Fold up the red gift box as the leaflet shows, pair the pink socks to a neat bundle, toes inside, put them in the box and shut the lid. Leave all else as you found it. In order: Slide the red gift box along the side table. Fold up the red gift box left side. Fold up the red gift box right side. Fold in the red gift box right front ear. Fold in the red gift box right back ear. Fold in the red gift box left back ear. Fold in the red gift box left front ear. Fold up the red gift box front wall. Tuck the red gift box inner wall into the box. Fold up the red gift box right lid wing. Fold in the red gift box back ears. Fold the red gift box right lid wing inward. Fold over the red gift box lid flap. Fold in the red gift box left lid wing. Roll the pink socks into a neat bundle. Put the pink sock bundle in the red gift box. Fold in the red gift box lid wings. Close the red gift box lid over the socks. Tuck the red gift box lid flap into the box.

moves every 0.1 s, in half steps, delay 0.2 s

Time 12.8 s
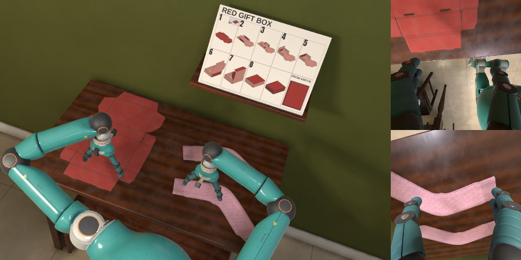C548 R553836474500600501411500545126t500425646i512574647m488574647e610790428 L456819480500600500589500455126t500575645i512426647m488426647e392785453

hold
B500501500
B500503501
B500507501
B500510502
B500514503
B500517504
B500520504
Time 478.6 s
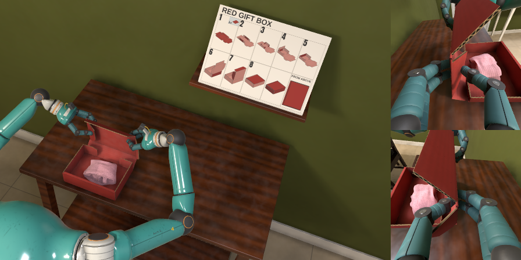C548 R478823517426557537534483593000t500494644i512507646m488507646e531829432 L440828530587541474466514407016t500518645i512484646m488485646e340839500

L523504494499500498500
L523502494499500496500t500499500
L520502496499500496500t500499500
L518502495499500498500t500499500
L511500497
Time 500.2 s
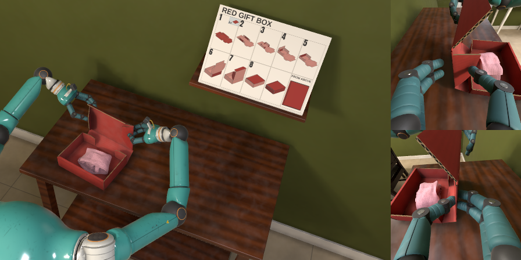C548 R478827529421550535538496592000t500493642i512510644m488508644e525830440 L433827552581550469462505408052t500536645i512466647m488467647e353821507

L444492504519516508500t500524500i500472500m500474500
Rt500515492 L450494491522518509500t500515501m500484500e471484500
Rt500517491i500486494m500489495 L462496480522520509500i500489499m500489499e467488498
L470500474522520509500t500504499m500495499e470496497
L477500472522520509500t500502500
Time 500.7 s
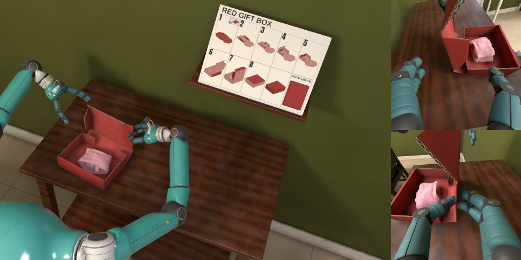C548 R478826528421550535538496592000t500493643i512510645m488508644e525830440 L419825553574559468451516414126t500573646i512428647m488430647e348816507

L478500470524520509500
L478502468524520509500m500499500
L481502467522520509500
L483502468522522509500
L483502468522520509500e469496493
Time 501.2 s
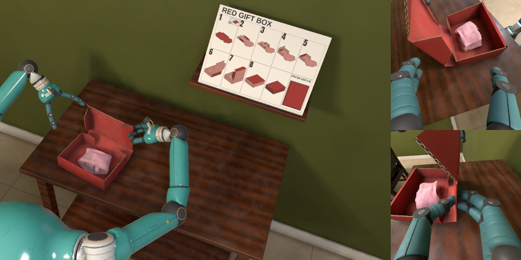C548 R478827529421550535538496592000t500493643i512510645m488508644e525830440 L413826545563572470435529430126t500575646i512426647m488426647e340817506

L483504466522520509500e461486492
L483504466522520509500e465488491
L488502465523520507500e473494492
L490504464522520509500
L493506462522520509500
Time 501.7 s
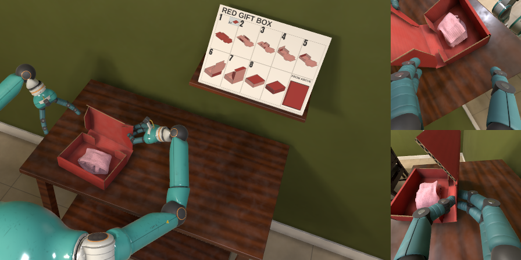C548 R478826528421550535538496592000t500493643i512510645m488508644e525830440 L408827536552582476421536451126t500575646i512426647m488426647e331815504

L495506463522522509500
L497506461522520509500
L498508460522520509500
L500508458522520509500
L504508459522520509500e483486495
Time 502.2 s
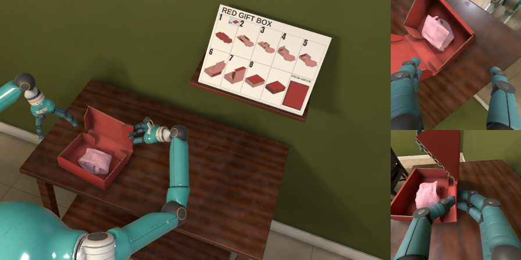C548 R478827529421550535538496592000t500493643i512510645m488508644e525830440 L406829526542590487411538475126t500575646i512426647m488426647e326815502

L504510459522520509500e481476494
L504510459523520507500e487482496
L506510460523520507500e494492498
L508512461522520509500
L511512457522520509500
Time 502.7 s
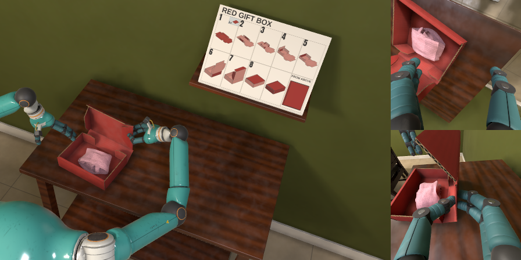C548 R478827528421550535538496592000t500493643i512510645m488508644e525830440 L406832515534594500406534501126t500575646i512426647m488426647e321811501

L512514453522520509500
L516514453522520509500
L518516453525520508500
L522518454525520508500e528490513
L526522456522520509500e535482515
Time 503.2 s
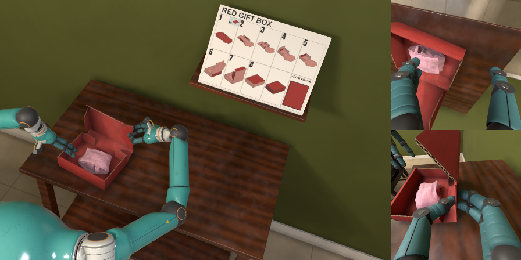C548 R478827529421550535538496592000t500493643i512510645m488508644e525830440 L409835503528595516406524525126t500575646i512426647m488426647e324811502

L533522460522518509500e551482518
L536524465522518509500e557484517
L543528467519518508500e564488517
L549532469515516505500e571498513
L550536471515514505500e572494511
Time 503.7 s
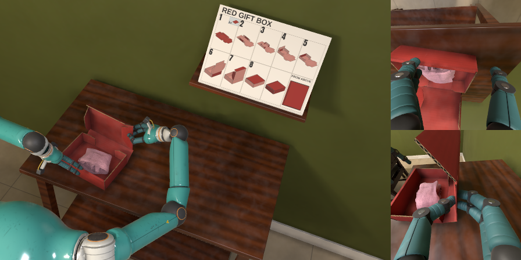C548 R478827529421550535538496592000t500493643i512510645m488508644e525830440 L417841492525591532411509545126t500575646i512426647m488426647e336807506

L547536477513510504500e569492506
L538530491508506502500
L527520506
L514510508
hold
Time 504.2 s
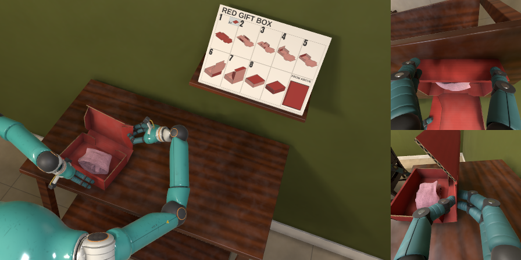C548 R478827528421550535538496592000t500493643i512510645m488508644e525830440 L429850487525588540416500554126t500575646i512426647m488426647e354806509

L500500500
hold
Rt500512494i500489495m500491496
R502500499t500504498i500496499m500497499
R507500496t500499500i500501500m500501500
R515500492t500498500i500502500m500502500
R522500488t500497500i500503500m500503500
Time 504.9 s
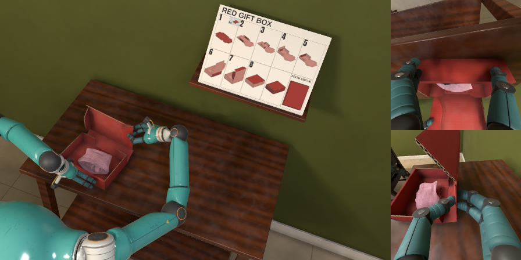C548 R478827528421550535538496592000t500492644i512510645m488508644e525830440 L430851488525588539416500554126t500575646i512426647m488426647e355807509

R527500485t500497499i500503499m500503499
R529500486499500502500t500486500i500512500m500514501
R524502490494502505500t500475500i500523500m500526501
R518504495488506507500t500470501i500529501m500529502
R516506496480508511500t500479501i500520501m500520501
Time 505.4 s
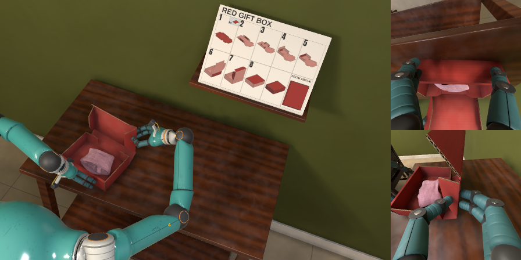C548 R484826525421550535538496592014t500485644i512517645m488515645e527830437 L430851488525588539416500554126t500575646i512426647m488426647e355807509

R517508499475510513500i500510500
R512512502474512515500
R506512506474512517500
R504512507472512517500
R503512509473512515500e497496503
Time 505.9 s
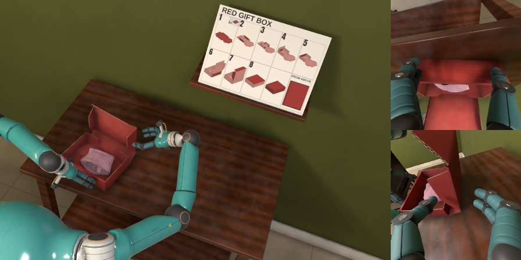C548 R489828524418547533545517588069t500456645i512543647m488542647e528830437 L430851488525588539416500554126t500575646i512426647m488426647e355807509

R503514509474512515500
R506516508474514515500
R504516507474514517500
R506514508472512517500
R505514510473512515500
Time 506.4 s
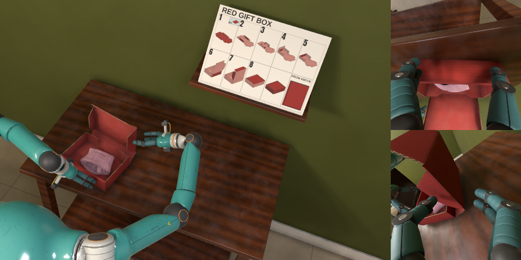C548 R490832527415542531549545575070t500456646i512543647m488542647e526830438 L430851488525588539416500554126t500575646i512426647m488426647e355807509

R502514509474512515500
R502516507474512517500
R502514509474512517500
R499514510473512515500
R494514513473512515500
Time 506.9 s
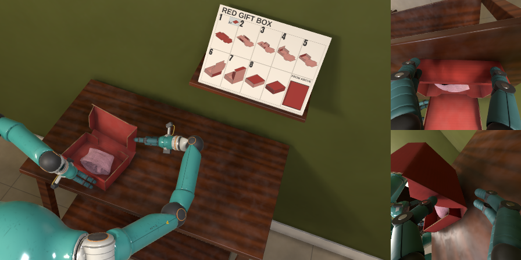C548 R491836529412535531547571553070t500456646i512543647m488542647e524832440 L430851488525588539416500554126t500575646i512426647m488426647e355807509

R492514514474512515500
R490514514474512515500
R486514512473512515500
R483514514474512515500
R477514514474514517500
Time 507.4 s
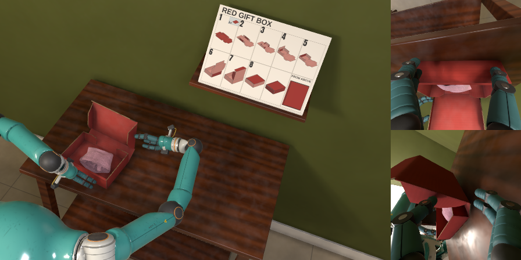C548 R489839532411531532541586530070t500456646i512543647m488542647e522833442 L430851488525588539416500554126t500575646i512426647m488426647e355807509

R469514512474512515500
R457514510477510514500
R452512508479510513500e496520493
R458510506484508510500
R470506503490506505500
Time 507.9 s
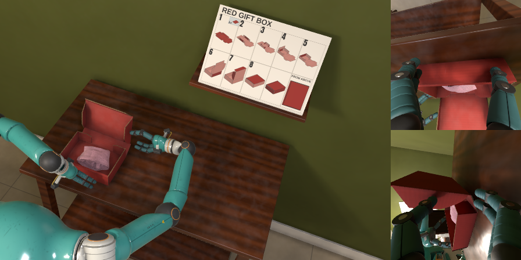C548 R482843536410526535529596505070t500456646i512543647m488542647e519837442 L430851488525588539416500554126t500575646i512426647m488426647e355807509

R483504501495502503500
R494502500
hold
hold
hold
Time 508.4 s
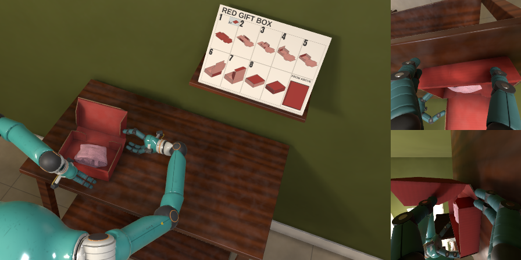C548 R475844537410524537524597495070t500456646i512543647m488542647e518840441 L430851488525588539416500554126t500575646i512426647m488426647e355807509

R514500510498502501500
R525500520495504503500
R525500528493504502500
R517502532491504503500
R512500535491504503500
R508500536491504503500
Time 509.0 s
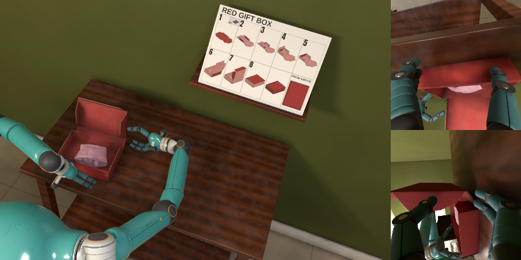C548 R479844541411524538522597491070t500456646i512543647m488542647e516837445 L430851488525588539416500554126t500575646i512426647m488426647e355807509

R496500532491504502500
R482502530493502502500
R474502525496500501500
R468500522498498499500
R466500517
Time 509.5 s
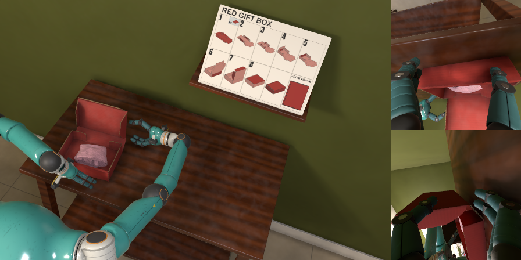C548 R478844550411523538518597483070t500456646i512543647m488542647e507827456 L430851488525588539416500554126t500575646i512426647m488426647e355807509

R465500512500498500500
R464500508
R466498502500498500500
R478500496
R495500490502500499500
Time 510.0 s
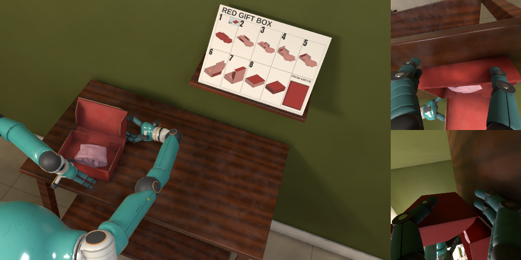C548 R468844553410524536519597483070t500456646i512543647m488542647e500826460 L430851488525588539416500554126t500575646i512426647m488426647e355807509

R503500482504500499500
R505500476504498499500
R506500475504498499500
R506500475505500497500
R506500473505500497500
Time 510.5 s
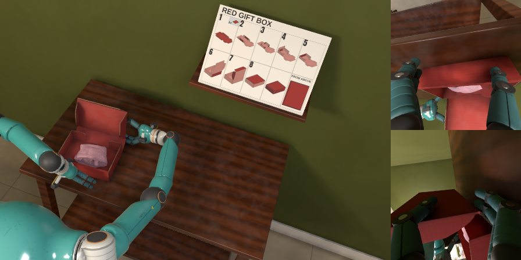C548 R468844549410524536520597486070t500456646i512543647m488542647e505832455 L430851488525588539416500554126t500575646i512426647m488426647e355807509

R508498473504500499500e530516471
R509500476506500500500e527512473
R509500476507498498500e523514473
R508500475507498498500
R508500475505500497500
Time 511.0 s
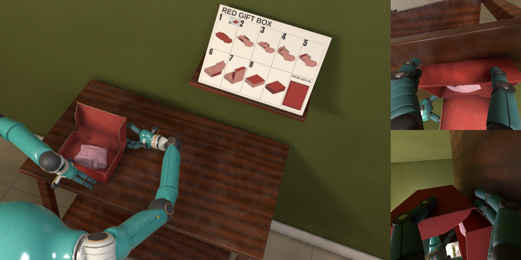C548 R470844542410524537522597490070t500456646i512543647m488543647e513838447 L430851488526588539416500554126t500575646i512426647m488426647e355807509

R506498475505500497500
R502500473504500499500
R502500473504500499500
R501498475504500499500
R500498479504500499500 Lt500500499
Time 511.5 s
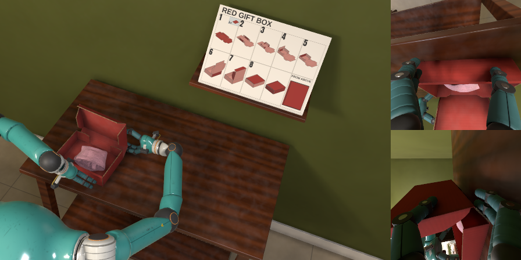C548 R471844536411524539524597495070t500456646i512543647m488543647e519842440 L430851488525588539416500554126t500575646i512426647m488426647e355807509

R498500485
R498500493502498499500
R499500498
R500500500500500500500 Lt500499500
hold
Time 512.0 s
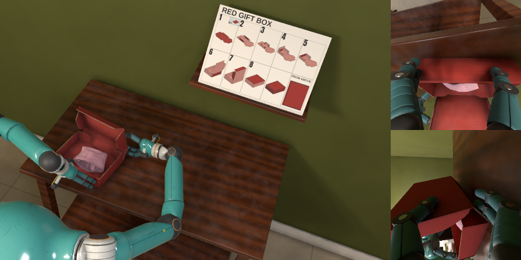C548 R471844532411524539526597498070t500456646i512543647m488543647e521844435 L430851488525588539416500554126t500575645i512426647m488426647e355808509

R500500500
R499500498502500499500 L497500503t500500501
R497498495505498497500 L493500504
R496496493507498496500 L491500503
R494494492509498497500 L493500504
R494496492511496497500m500500499 L493500504
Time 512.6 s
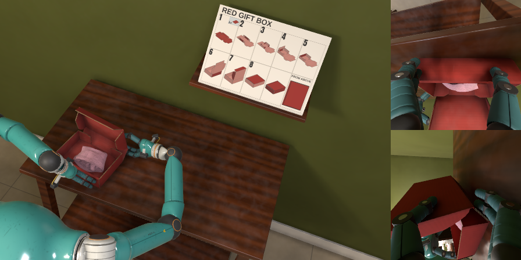C548 R471844531411524539526596500070t500456646i512543647m488543647e522844435 L430851488526588539416500554126t500575646i512426647m488426647e354807509

R494496492512496495500 L493500504m500501500
R492496491510496495500 L494500505
R492498491510498495500m500499500
R492498491512498495500
R493498489512498495500
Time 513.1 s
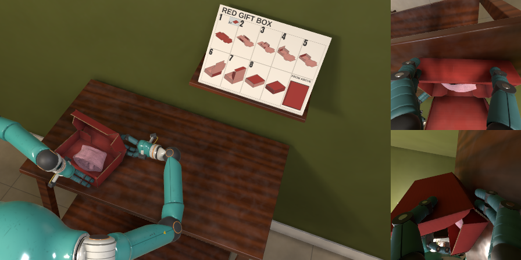C548 R469843529411524539530595510071t500456646i512543647m488544646e522845433 L428851489526588539416500554126t500575646i512426647m488425646e351807509

R493496489512496495500
R493498489512496495500 Lm500501501
R490498491512498495500m500498501
R492500491512498495500m500497501
R493500489512496495500
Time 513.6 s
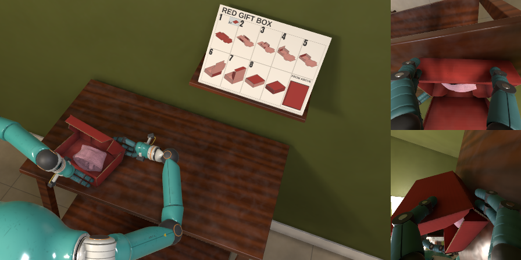C548 R467842526411524540535591523071t500456646i512543647m488544646e523848430 L428851489526588539416500554126t500575646i512426647m488425646e351807509

R491500489512496495500 Lm500502501
R491500489514496494500 Lm500503501
R491502487514496494500m500497500
R489506486514496494500t500501500m500497500
R488506486515494492500 Lt500500499m500504501
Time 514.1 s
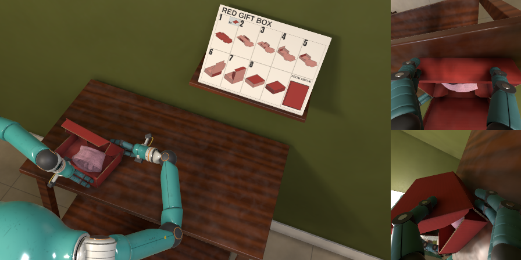C548 R465841525412524541539586533071t500455646i512543647m488544647e523849429 L428851489526589539416500555126t500575646i512426647m488424646e351807509

R491504487515494492500
R491506487515496492500 Lm500504501
R491506487515496492500
R491508487515494492500m500498499 Lm500505502
R493510488515494492500m500498499
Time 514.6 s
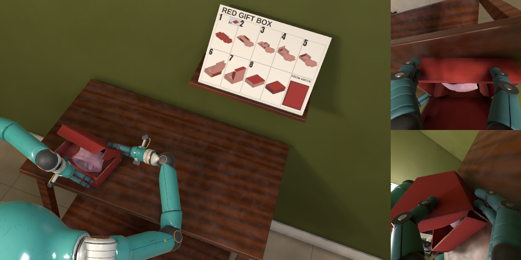C548 R464841522412524542542579545070t500455646i512543647m488543647e523851426 L428851489526588539416500555126t500575645i512426647m488425646e351807509

R497506491515494492500 Lt500500501m500505502
R498504493512496493500
R499504496507496496500
R499504498502498499500m500498500
hold
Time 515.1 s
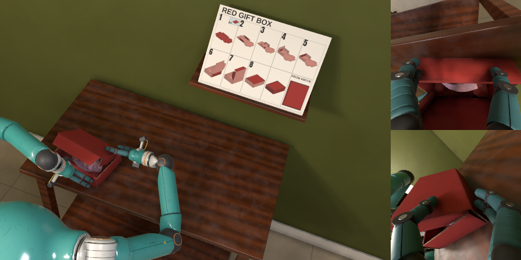C548 R462842520412524541545569557070t500456646i512543647m488543646e523852425 L428851489526588539416500555126t500575645i512426647m488426646e351807509

Lm500504502
hold
hold
R499502498501500498500
R499502498503498497500 L499500502
R499504498503498497500m500498501 L495496496497498503500
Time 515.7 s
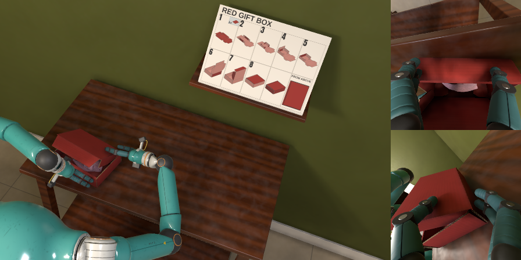C548 R462843519412524541546567558070t500456646i512543647m488543646e523852425 L428851489526588539416500555126t500575646i512426647m488426647e351807509

R500504500501498496500 L491488489494500506500
R500502500 L488478486487502509500
L484472485482502511500m500499500
Rm500499500 L485470489477502514500m500497499
L488470492476502516500
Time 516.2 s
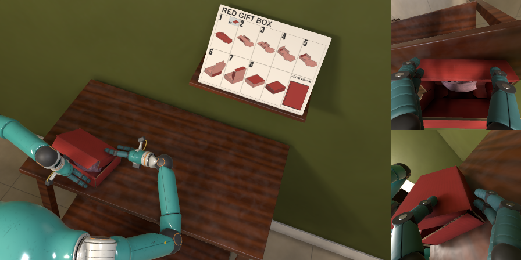C548 R462843519412526540547565560069t500456646i512543647m488542647e523852425 L425847487522592533417500556126t500575646i512426647m488429648e350805509

Rt500499500 L492468498476502516500m500498499e501462498
L494468500476500516500e499454498
Rm500500499 L495470503476500516500e503460497
Rm500501499 L499472504476500516500e507466498
Rm500501500e505498497 L500474506477500514500e509468497
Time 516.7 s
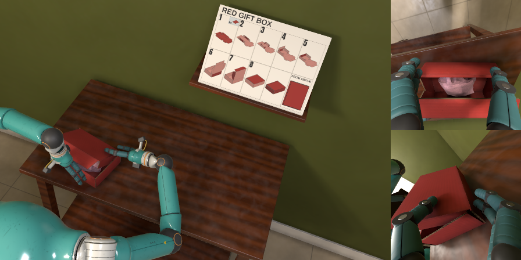C548 R462843519412526540547565560070t500456646i512543647m488542647e523852425 L422839485508599512418500557126t500575646i512426647m488426647e350797508

Rt500501500m500501500 L502476509477500514500e513476500
Rt500501500 L502480509482502511500e514482496
L502488507487502509500e509488498
L501494504
hold
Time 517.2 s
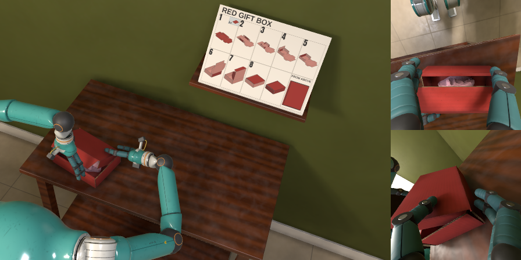C548 R462843519412526540547565560070t500456646i512543647m488543647e524851425 L422833487495600493418500558126t500575646i512426647m488426647e352789508

L500500500
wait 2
L500500506
L501500511500502500500
L501502511
L503506509500502500500
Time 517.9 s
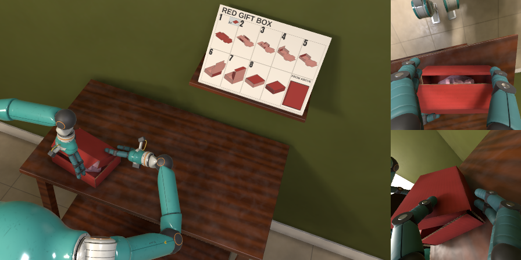C548 R462843519412526540547565560070t500456646i512543647m488543647e524851425 L422832488494599491419500558126t500575646i512426647m488426647e353788507

L502508507
L503510505
L503510503
L503512505
L503512505
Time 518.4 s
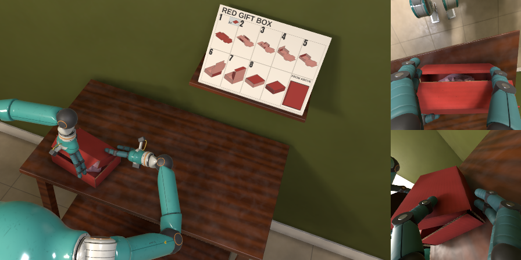C548 R462843519412526540547565560070t500456646i512543647m488543647e524851425 L423834490494599491419500559126t500575646i512426647m488426647e353790508

L503510505
L503510505
L503510505t500500499
L505510506m500500499
L504510507
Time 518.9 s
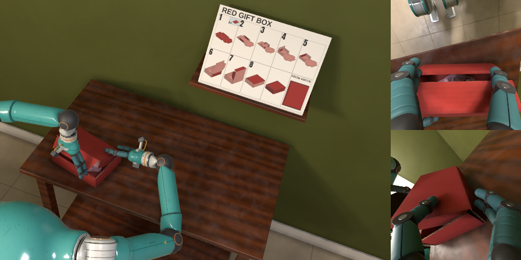C548 R462843519412526540547565560070t500456646i512543647m488543647e524851425 L424837491494599491419500559126t500575646i512426647m488426647e353791508

L504510507
L504510507
L504510507m500499500
L504508507
L504508507m500499500
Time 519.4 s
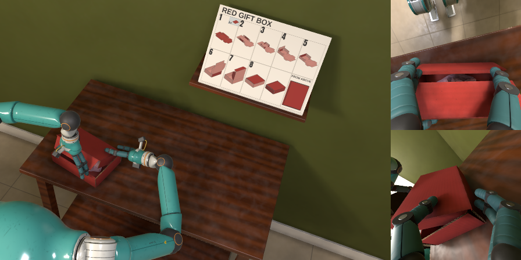C548 R462843519412526540547565560070t500456646i512543647m488543646e524851425 L425840492494599491419500559126t500575645i512426647m488427646e354793508

Rt500499500 L506508508
L505506510t500501501
L505506510
L505506510
Rm500499500 L506504508t500499500
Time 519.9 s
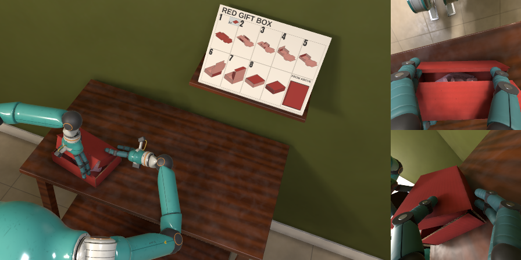C548 R462843519412526540547565560070t500456645i512543647m488544646e524851425 L426841494494599491419500559126t500576645i512426647m488426646e355794508

Lt500498500
Lm500499500
Rm500498501
hold
R498502499502500499500 L499500502502500501500
R499502498506500495500t500499500m500498500 L501500502505500497500
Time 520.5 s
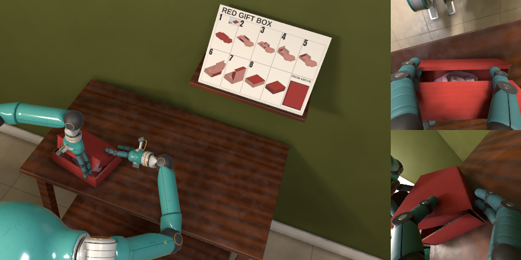C548 R462843519412526540547565560070t500456645i512543647m488544647e524851425 L427842495494599492419500559126t500575646i512426647m488425646e356795508

R497502495509500492500 L501500502508500494500
R497502495507498492500 L499500502511500493500m500500501
R497504497505496491500 L499500502511500493500
R497506497505498491500m500500499 L501498502511500493500m500501500
R497508495504498493500 L501498502509500492500
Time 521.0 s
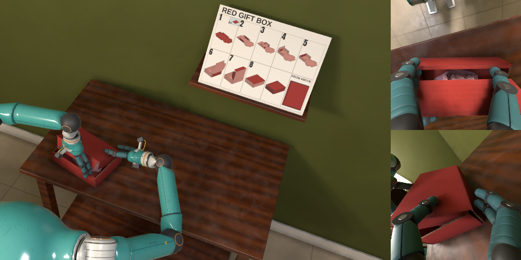C548 R462843519413528541549559563069t500456645i512543647m488542647e524851424 L427843496498600498420500560126t500575646i512426647m488425647e354794508

R497510495502498492500t500499500m500501500 L501498502509498492500t500501500
R497508497503496490500 L500498500511498493500
R497508497505496491500t500499500 L500498500511498493500
R497508497505498491500 L500498500509500492500
R499506498502498492500 L500500500509500492500
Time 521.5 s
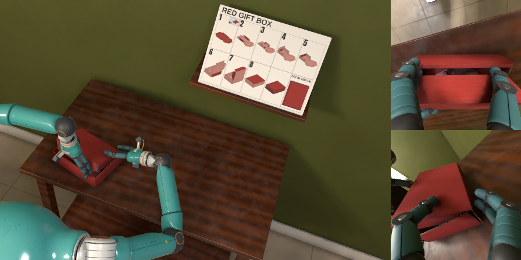C548 R462844518414532540552554566070t500456645i512543647m488543647e525850425 L427843496504600507420500560126t500575646i512426647m488427647e351794508

R501504498502498494500 L499500502508498494500m500499499
R499506498502498494500 L499500502506498495500
R499506498 L499500502506498495500e494494498
Lt500499500m500499500
hold
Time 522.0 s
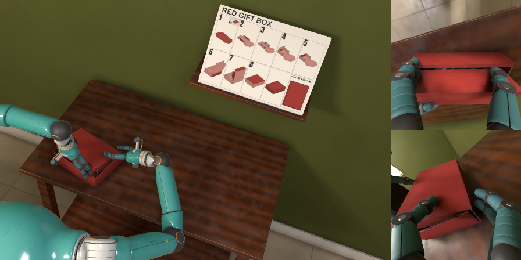C548 R462845518416536540554550568071t500455645i512543647m488543647e525849425 L427843496510599514420500560126t500575646i512426647m488426646e349794508

hold
hold
L500496500
Rt500500501 L497496495
R498504499503498497500 L496496493t500501500
R498504499506498495500 L494498492
